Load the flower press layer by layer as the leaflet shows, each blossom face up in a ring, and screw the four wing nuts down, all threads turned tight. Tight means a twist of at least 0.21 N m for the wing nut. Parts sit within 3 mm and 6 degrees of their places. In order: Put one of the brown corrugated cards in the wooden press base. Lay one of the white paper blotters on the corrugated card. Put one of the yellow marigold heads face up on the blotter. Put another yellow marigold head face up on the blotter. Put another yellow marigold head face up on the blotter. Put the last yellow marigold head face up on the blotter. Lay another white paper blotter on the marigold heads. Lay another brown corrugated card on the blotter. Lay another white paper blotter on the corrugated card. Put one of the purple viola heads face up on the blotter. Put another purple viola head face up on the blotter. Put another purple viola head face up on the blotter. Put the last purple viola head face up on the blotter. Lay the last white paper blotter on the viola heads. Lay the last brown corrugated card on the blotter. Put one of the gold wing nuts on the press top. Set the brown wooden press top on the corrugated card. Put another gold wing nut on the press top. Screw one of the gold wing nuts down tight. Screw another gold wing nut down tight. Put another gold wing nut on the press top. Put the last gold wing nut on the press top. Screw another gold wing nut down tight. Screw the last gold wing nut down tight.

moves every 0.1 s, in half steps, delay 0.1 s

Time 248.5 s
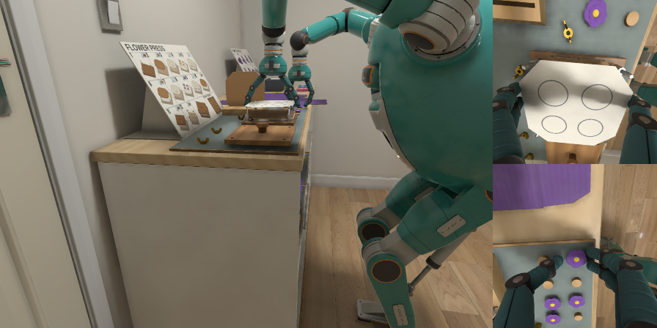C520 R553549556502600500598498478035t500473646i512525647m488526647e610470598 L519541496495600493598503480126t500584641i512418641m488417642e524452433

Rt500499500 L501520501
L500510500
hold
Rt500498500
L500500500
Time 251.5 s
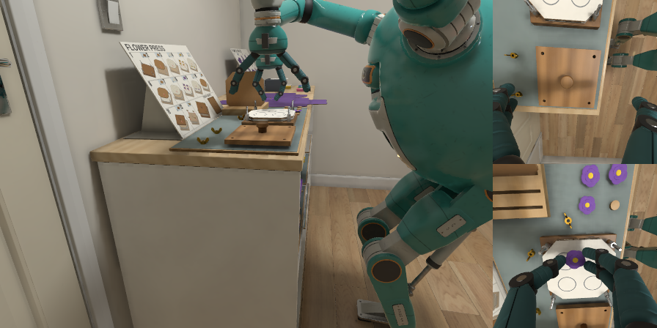C520 R517534502503600500598497479025t500478646i512519646m488521646e554463563 L514523438502600509598500478126t500591635i512410636m488410636e534450363

R481522490
R494514497
R500506500
hold
hold
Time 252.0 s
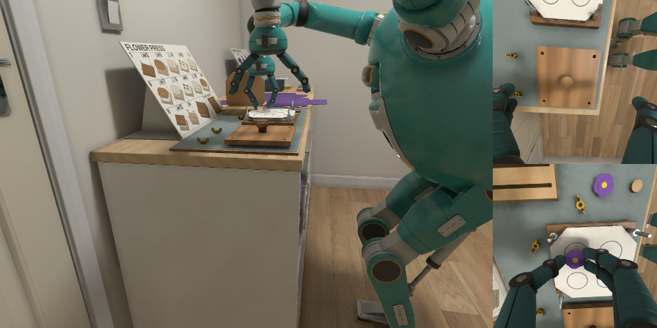C520 R513538500502600499598498479025t500478646i512519646m488521646e552465561 L514523438502600509598500478126t500591635i512410636m488410636e534450363

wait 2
R500506500
R501510501500502500500
R503512500
R501512501
R501508501
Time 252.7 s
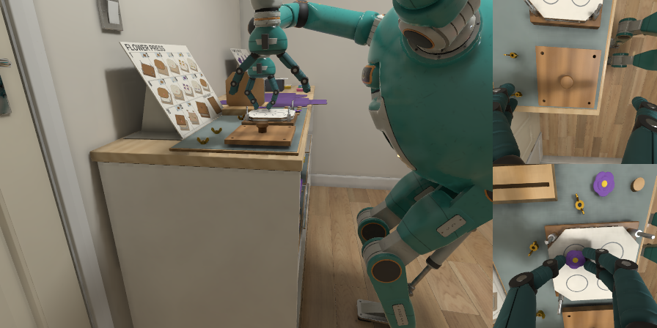C520 R513540500502600499598498478025t500478646i512519646m488521646e552467561 L514523438502600509598500478126t500591635i512410636m488410636e534450363

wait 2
Rt500502499
Rt500501500i500499500m500499500
Rt500499500i500501500m500501500
Rt500498500i500502500m500502500
Rt500497500i500503500m500503500
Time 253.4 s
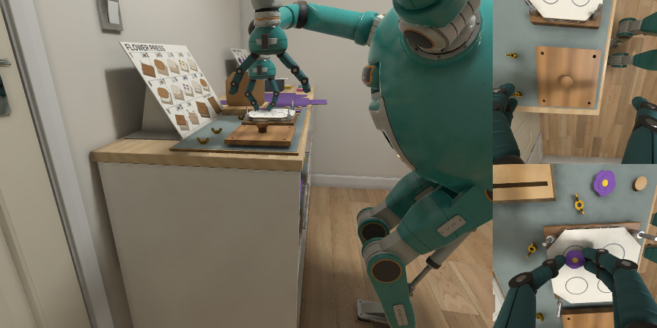C520 R514541500502600499598498478026t500477646i512520647m488522647e552467562 L514523438502600509598500478126t500591635i512410636m488410636e534450363

Rt500496500i500504500m500504500
Rt500496500i500504500
Rt500496500
Rt500498500
R501492501
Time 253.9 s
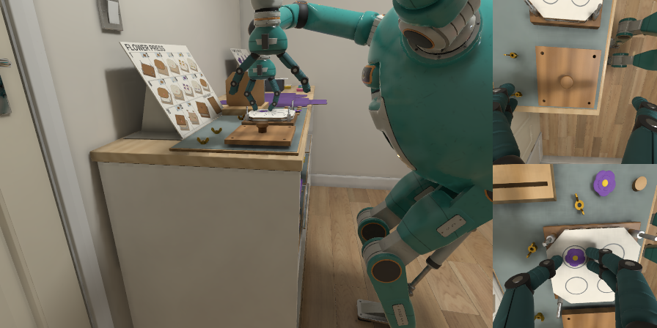C520 R514541500502600499598498478036t500472646i512524647m488526647e552467562 L514523438502600509598500478126t500591635i512410636m488410636e534450363

R504480504
R517468511t500501500i500501500
R533464521
R550472535501500501500i500501500e540474539
R560488547500500503500e553478552
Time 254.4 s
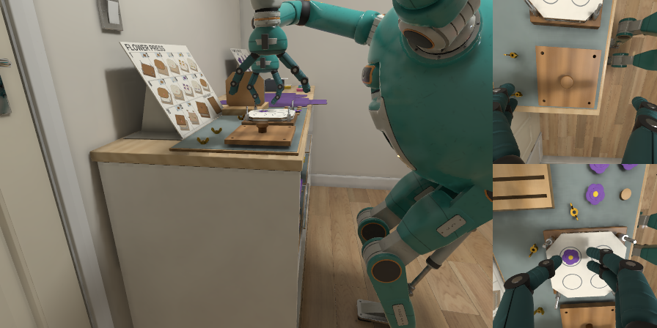C520 R519534503502600500598498478036t500472646i512525647m488526647e558462568 L514523437502600509598500478126t500591635i512410636m488410636e534450363

R556508557500500503500e555500559
R542526563e550512554
R526536562
R515538554
R509530537
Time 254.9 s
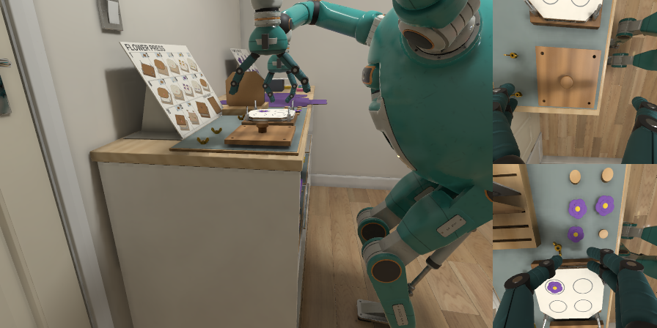C520 R530539519500600500598500478036t500473646i512526647m488526647e571465581 L514523438502600509598500478126t500591635i512410636m488410636e534450363

R507520521
R504508510
hold
R500500500
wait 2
R499510501500500497500
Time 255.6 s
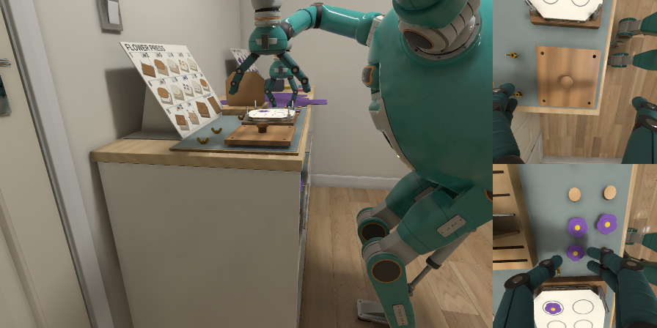C520 R532543523500600500598500478036t500473646i512526647m488526647e573466583 L514523438502600509598500478126t500591635i512410636m488410636e534450363

R499518501
R499524501500500497500
R497524500
R499522499499500499500
R500516500
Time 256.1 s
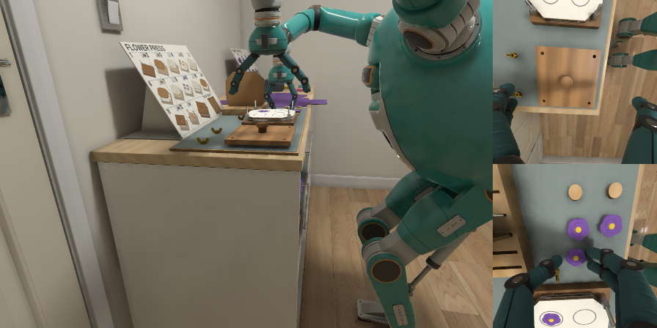C520 R531548524502600500598498478036t500473646i512526647m488526647e571469583 L514523438502600509598500478126t500591635i512410636m488410636e534450363

hold
hold
R501502501t500505500i500496500m500496500
R501500501i500495500m500495500
Rt500506500i500495500m500495500
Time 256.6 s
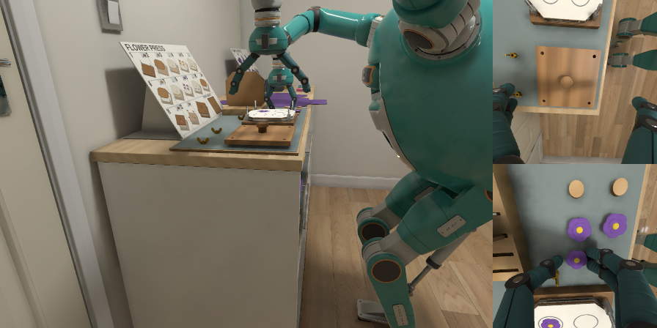C520 R531549524502600499598498478030t500475646i512523647m488523647e571469583 L514523438502600509598500478126t500591635i512410636m488410636e534450363

Rt500506500i500495500m500495500
Rt500503499i500498499m500498499
hold
Rt500504499i500498500m500498500
R500498500m500497500
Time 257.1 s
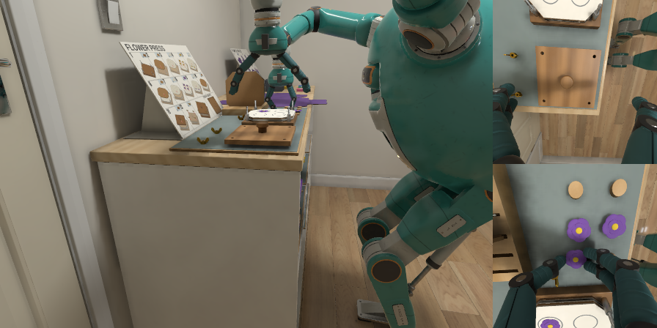C520 R531549524502600499598498478025t500478646i512520646m488521646e571469583 L514523438502600509598500478126t500591635i512410636m488410636e534450363

R499490496i500497500
R498476490
R498456473e490472482
R494440452
R481440431
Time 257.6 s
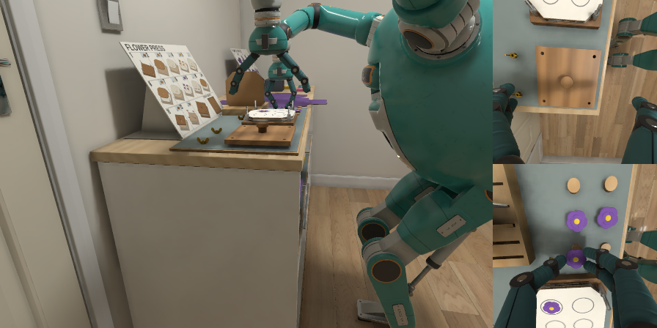C520 R531540518502600499598498478024t500479646i512520647m488520647e568464579 L514523438502600509598500478126t500591635i512410636m488410636e534450363

R466452417
R449470409
R438488406500502500500e431494410
R435504412e438500409
R442516422
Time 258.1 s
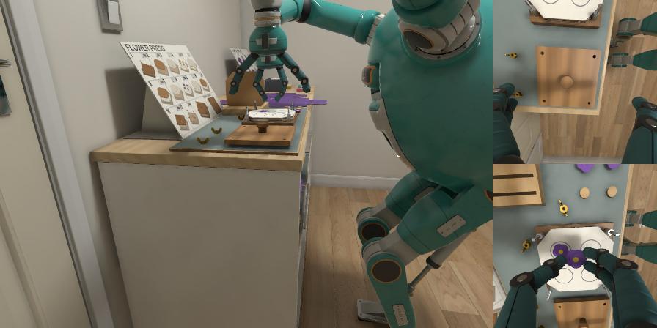C520 R517533494503600500597497478024t500479646i512520647m488520647e551462558 L514523438502600509598500478126t500591635i512410636m488410636e533450363

R457530444
R474536466
R488530486
R496520496
hold
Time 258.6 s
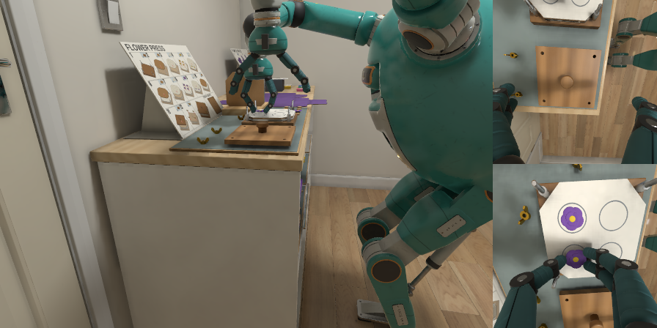C520 R510541485503600499597497478024t500479646i512520647m488520647e545467549 L514523438502600509598500478126t500591635i512410636m488410636e534450363

hold
hold
hold
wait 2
R499500499500498500500
hold
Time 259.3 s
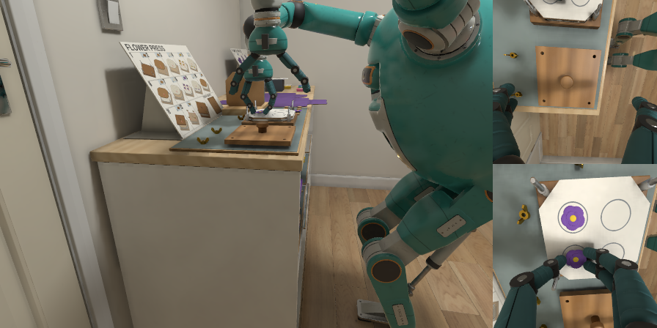C520 R510541485503600499598497478024t500479646i512520647m488520647e545467549 L514523438502600509598500478126t500591635i512410636m488410636e534450363

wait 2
Rt500502499
Rt500501500i500499500m500499500
Rt500499500i500501500m500501500
Rt500498500i500502500m500502500
Rt500497500i500503500m500503500
Rt500496500i500504500m500504500
Rt500495500i500505500m500504500
hold
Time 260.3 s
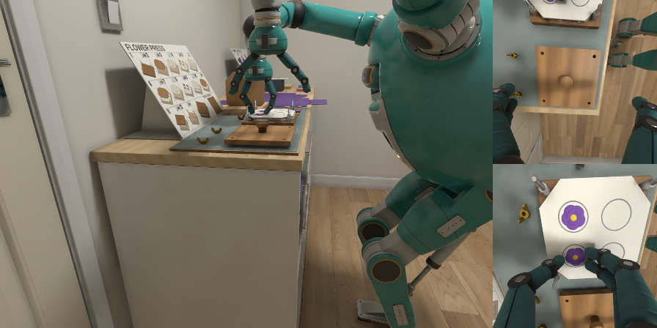C520 R510541485503600499598497478032t500475646i512524647m488524647e545467549 L514523438502600509598500478126t500591635i512410636m488410636e534450363

hold
Rt500500499
hold
R503492503t500501500
R504480507i500499499
R514468520501504501500
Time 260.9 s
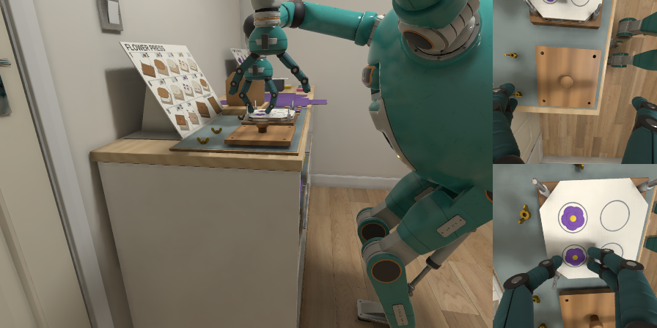C520 R510539486503600499598497478036t500473645i512526647m488526647e545466550 L514523438502600509598500478126t500591635i512410636m488410636e534450363

R527464535501508501500e527470538
R543470553500512500500e540468556
R556482568500514500500
R563494578501518501500
R563498581500520503500
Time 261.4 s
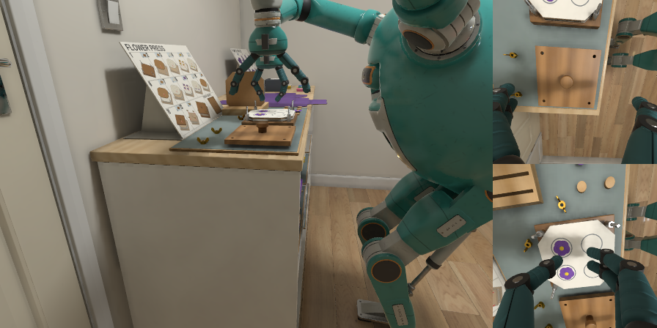C520 R523532501500600500594500467035t500473646i512525646m488526647e557460566 L514523438502600509598500478126t500591635i512410636m488410636e534450363

R563508581500524500500e570498577
R563516581500528500500e573502568
R562524580501530499500e574504561 L500500500
R560530575501530499500
R553530566500526500500
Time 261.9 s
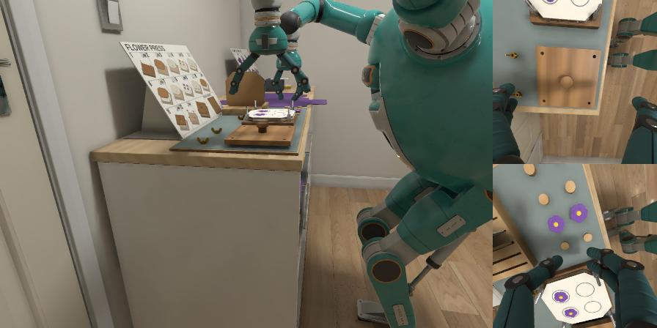C520 R540537523499600500582500443035t500473646i512525646m488526647e578461585 L514523438502600509598500478126t500591635i512410636m488410636e534450363

R543528556500520500500
R529522539501512499500
R517514522501506499500
R507508510
hold
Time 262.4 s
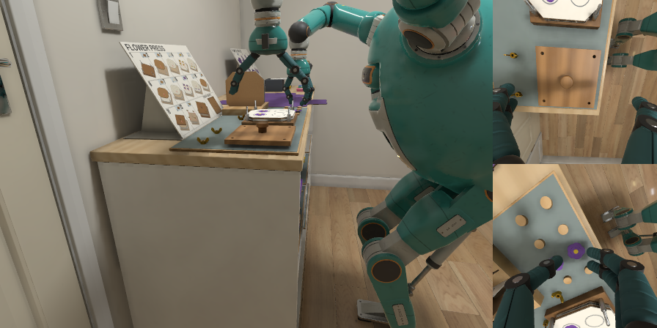C520 R547542532500600500576500435035t500473646i512526646m488526647e589465591 L514523438502600509598500478126t500591635i512410636m488410636e534450363

R500500500
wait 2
R500508500499500499500
R500518503497500497500
R500524503497500497500
R500526503
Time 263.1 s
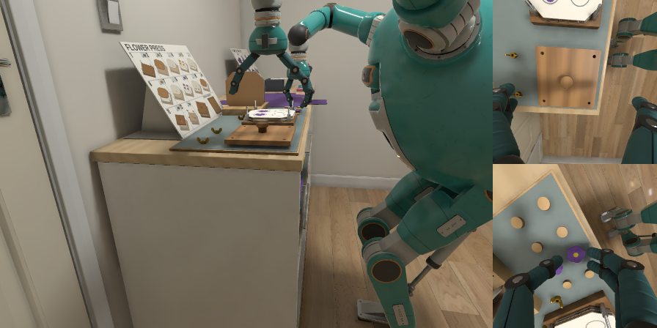C520 R547546533501600499576498435035t500473646i512525646m488526647e588466591 L514523438502600509598500478126t500591635i512410636m488410636e534450363

R500522500
R500514500
R500508500
hold
hold
Rt500505500i500496500m500494499
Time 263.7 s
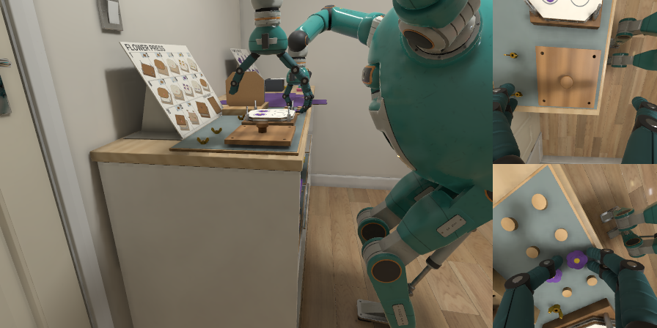C520 R547549533501600499576498435035t500473646i512526646m488526647e587468592 L514523438502600509598500478126t500591635i512410636m488410636e534450363

R501500499
Rt500505500i500496501m500494500
Rt500505500i500496500m500496500
Rt500502500i500500499m500499500
Rt500503499i500500499
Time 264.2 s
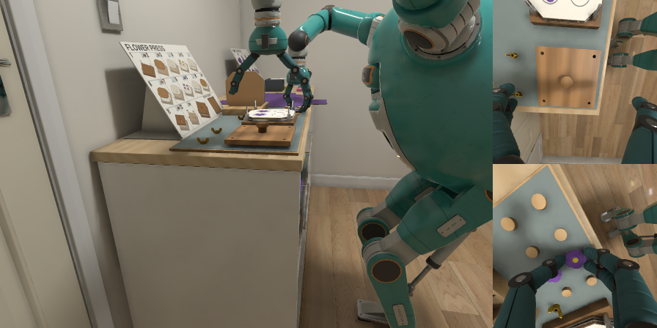C520 R547549533501600499576498435026t500477646i512521646m488521647e587467592 L514523438502600509598500478126t500591635i512410636m488410636e534450363

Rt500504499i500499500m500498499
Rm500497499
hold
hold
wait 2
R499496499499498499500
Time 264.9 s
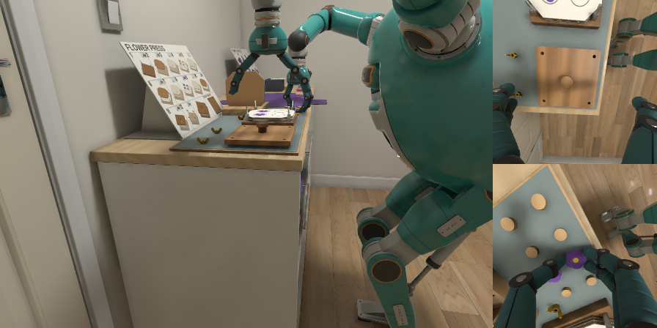C520 R547549533501600499576498435026t500478646i512521646m488521647e587467592 L514523438502600509598500478126t500591635i512410636m488410636e534450363

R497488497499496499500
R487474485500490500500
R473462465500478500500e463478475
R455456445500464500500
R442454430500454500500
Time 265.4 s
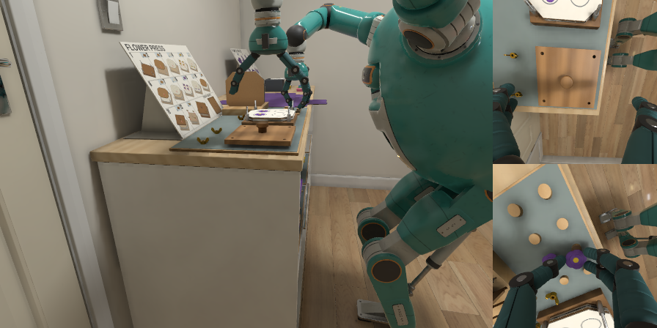C520 R543542527502600498584497445023t500480645i512520646m488519646e580464587 L514523438502600509598500478126t500591635i512410636m488410636e534450363

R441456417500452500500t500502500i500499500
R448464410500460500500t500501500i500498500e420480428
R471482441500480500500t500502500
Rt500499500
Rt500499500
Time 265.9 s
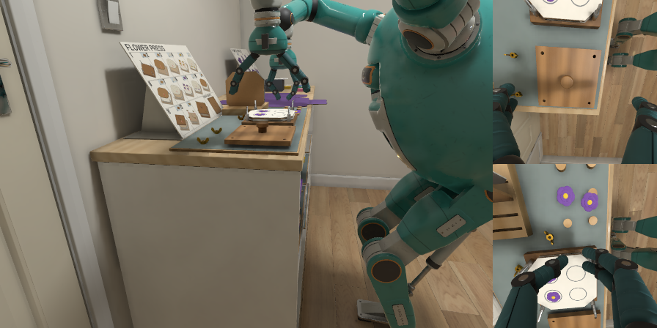C520 R531534509503600500597497474019t500482645i512518646m488518646e564460574 L514523437502600509598500478126t500591635i512410636m488410636e534450363

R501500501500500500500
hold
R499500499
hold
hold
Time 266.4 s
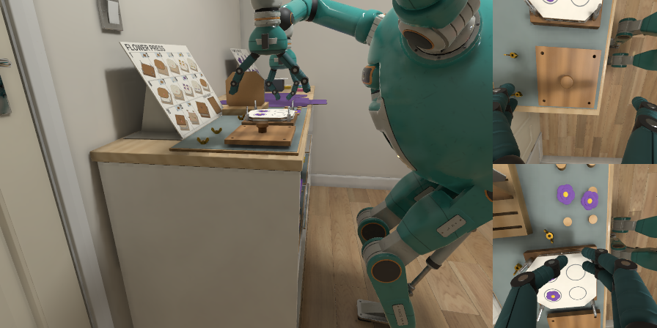C520 R531534509503600500597497474020t500481645i512518646m488518646e564460573 L514523438502600509598500478126t500591635i512410636m488410636e534450363

R501500501t500498500i500502500m500501500
R507498507499500496500t500492500i500508500m500508500
R517494517497498492500
R534494533495498482500
R550496546494496475500
R556504552493496473500
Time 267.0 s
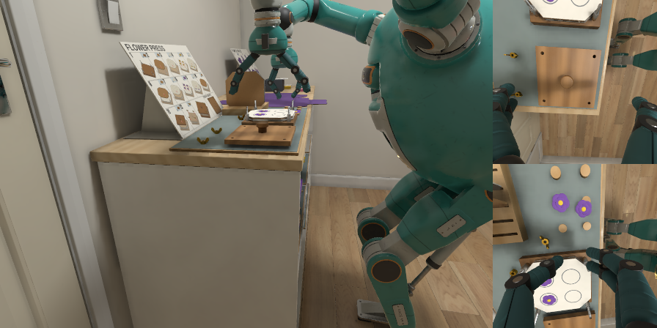C520 R537533514513599497596487476035t500473645i512526646m488526646e570462579 L514523438502600509598500478126t500591635i512410636m488410636e534450363

R553514549494496475500
R539524535497498480500e521510518
R523528519498498487500e507508507
R509524508
R503520503499500499500
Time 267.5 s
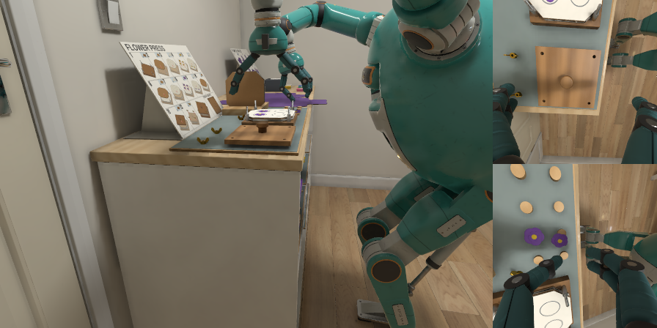C520 R548538524530595493593469479036t500473645i512526646m488526646e575465585 L514523438502600509598500478126t500591635i512410636m488410636e534450363

hold
hold
R497500500
hold
hold
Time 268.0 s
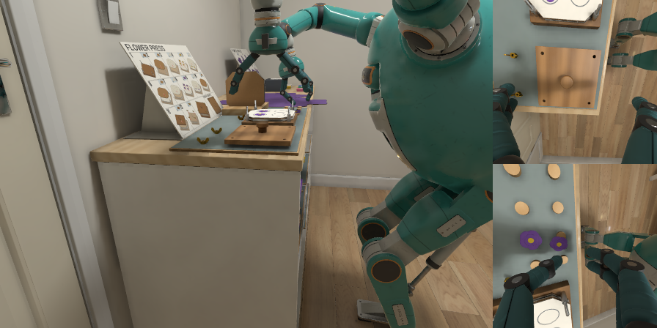C520 R548540524530595493593469479036t500473645i512526646m488526646e575466585 L514523438502600509598500478126t500591635i512410636m488410636e534450363

hold
R497512497
R494524494
R493528496
R496524499
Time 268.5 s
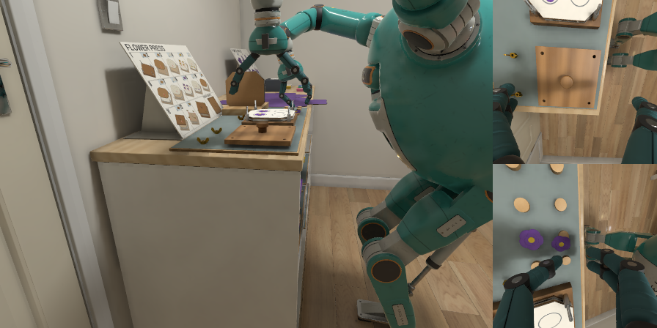C520 R547544523530595493593469479036t500473645i512526646m488526646e573468584 L514523438502600509598500478126t500591635i512410636m488410636e534450363

R497520500
R500516500
hold
hold
R500500500
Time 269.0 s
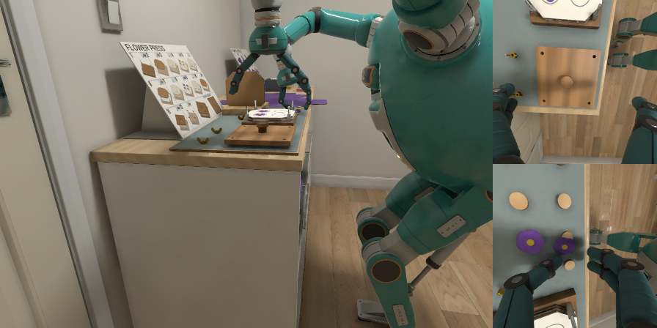C520 R547547523530595493593469479036t500473645i512526646m488526646e572470584 L514523438502600509598500478126t500591635i512410636m488410636e534450363

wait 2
R501500501
R503500503
R504500504
R504500507
R504500507
R506500506
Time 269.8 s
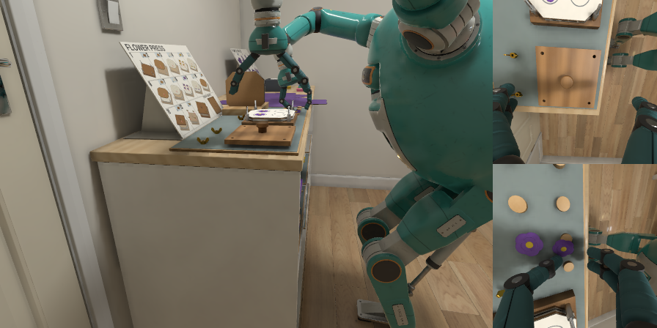C520 R548547524530595493593469479036t500473645i512526646m488526646e574470585 L514523438502600509598500478126t500591635i512410636m488410636e534450363

R504500504
R504500504
R506500506
R506500506
R504500504
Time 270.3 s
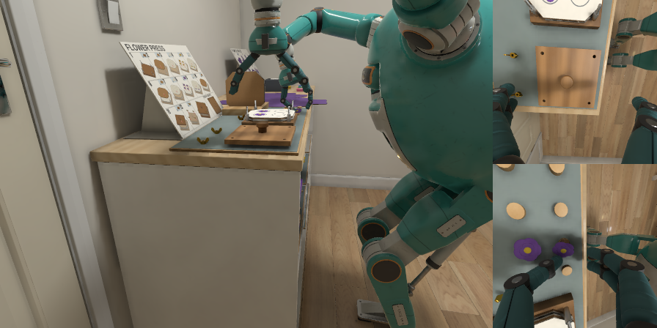C520 R549547525530595493593469479036t500473645i512526646m488526646e575470586 L514523438502600509598500478126t500591635i512410636m488410636e534450363

R504500504
hold
hold
hold
R499500499
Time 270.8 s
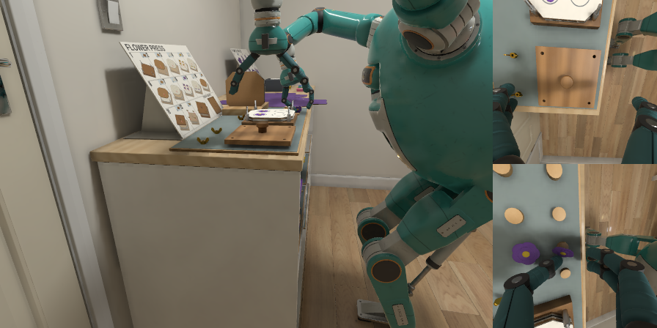C520 R550547526530595493593469479036t500473645i512526646m488526646e576470586 L514523438502600509598500478126t500591635i512410636m488410636e534450363

R497500497
R494500494
R494498494
R494498494
R494496494
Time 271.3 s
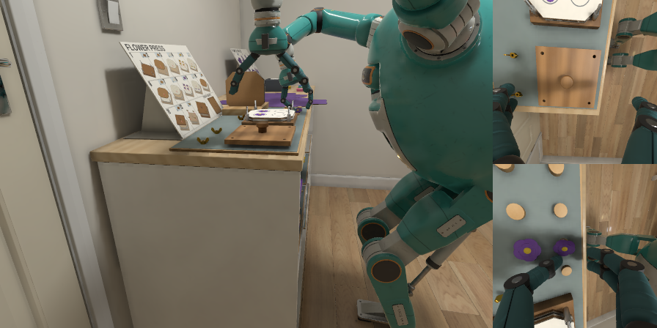C520 R549547525530595493593469479036t500473645i512526646m488526646e575470586 L514523438502600509598500478126t500591635i512410636m488410636e534450363

R496488496
R497480497501500501500
R499482504503500508500e513484504
R500486511503500517500e527484512
R500492520505500527500e541488521
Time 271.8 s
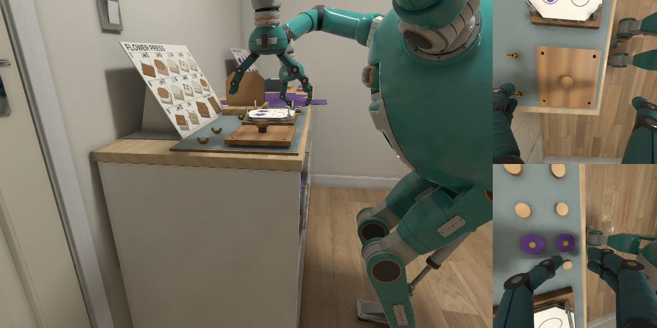C520 R548543526524597494595476479036t500473645i512526646m488526646e577467586 L514523438502600509598500478126t500591635i512410636m488410636e534450363

R502498527508500532500e550490523
R502498527506500531500
R502498521505500524500
R500500511503500514500
R500500503
